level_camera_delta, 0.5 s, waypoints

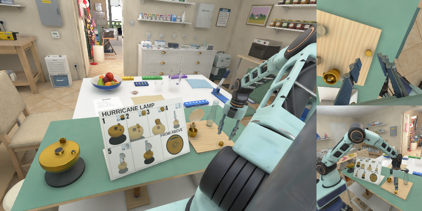R 414 536 655, 0 100 -1, 75 -1 -66, 50. Base. Camera 635, 4 51 86, 100 -8 0

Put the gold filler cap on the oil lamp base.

R499525502501500500500
